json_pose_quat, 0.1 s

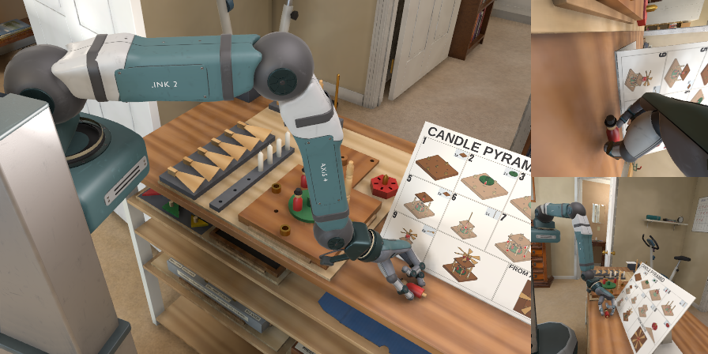R 303 -576 17, -26 -68 -68, 93 -36 -1, 17, tips 15 24 124, 16 69 125, 6 43 74. Base. Camera -418 -545 843, 72 30 -63, 38 -92 -1
{"arm": {"position": [0.303, -0.576, 0.017], "rotation": [0.222, 0.755, 0.522, -0.329], "gripper": 0.017, "thumb": [0.015, 0.024, 0.124], "index": [0.016, 0.069, 0.125], "middle": [0.006, 0.043, 0.074]}, "base": [0.000, 0.000, 0.000]}

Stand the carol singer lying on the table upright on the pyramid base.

{"arm": {"position": [0.302, -0.576, 0.017], "rotation": [0.226, 0.752, 0.523, -0.332], "index": [0.015, 0.069, 0.125]}}
